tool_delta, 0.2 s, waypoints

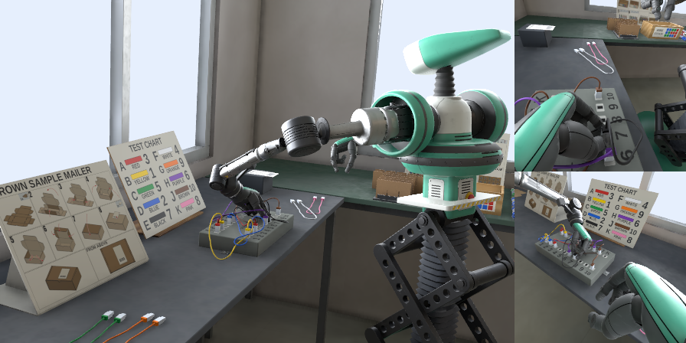R 314 434 2143, -5 87 -50, -100 -1 7, 10, tips 15 29 124, 15 64 125, 7 43 74, -10 41 66, -21 39 60. L 65 577 1995, 64 76 -14, -20 -1 -98, 0, tips 17 -39 124, 17 -56 125, 7 -45 63, -10 -43 56, -22 -42 51. Base. Camera 635, 1 21 98, 100 -6 0

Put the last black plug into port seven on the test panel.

R500501500500500500499t500500500i500500500m500500500r500500500l500500500 L494502510499500499500t502470485i506528484m500500500r500500500l500500500 B500500500
